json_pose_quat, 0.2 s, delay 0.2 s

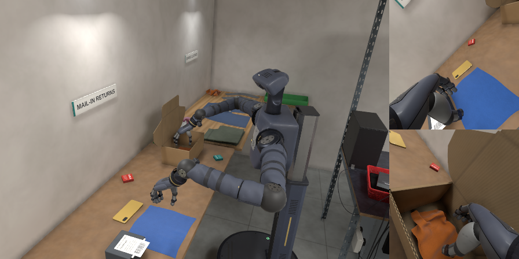R 536 -295 901, 1 1 -100, 97 26 1, 72, tips 15 4 125, 21 92 126, 4 91 125, -12 92 122, -27 92 108. L 499 409 993, 0 0 -100, -92 39 0, 42, tips 15 -18 125, 21 -75 126, 4 -75 125, -12 -76 122, -28 -77 109. Base. Camera 293 1336 1742, 10 -91 -41, -99 -12 3
{"right": {"position": [0.536, -0.295, 0.901], "rotation": [0.001, 0.609, 0.793, 0.008], "gripper": 0.072, "thumb": [0.015, 0.004, 0.125], "index": [0.021, 0.092, 0.126], "middle": [0.004, 0.091, 0.125], "ring": [-0.012, 0.092, 0.122], "little": [-0.027, 0.092, 0.108]}, "left": {"position": [0.499, 0.409, 0.993], "rotation": [0.001, 0.553, -0.833, -0.002], "gripper": 0.042, "thumb": [0.015, -0.018, 0.125], "index": [0.021, -0.075, 0.126], "middle": [0.004, -0.075, 0.125], "ring": [-0.012, -0.076, 0.122], "little": [-0.028, -0.077, 0.109]}, "base": [0.000, 0.000, 0.000]}

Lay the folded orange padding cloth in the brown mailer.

{"right": {"position": [0.539, -0.288, 0.901], "rotation": [0.005, 0.706, 0.708, 0.010], "gripper": 0.064, "thumb": [0.015, 0.008, 0.125], "index": [0.021, 0.089, 0.125], "middle": [0.004, 0.088, 0.125], "ring": [-0.012, 0.089, 0.122], "little": [-0.027, 0.090, 0.108]}, "left": {"little": [-0.028, -0.078, 0.109]}}
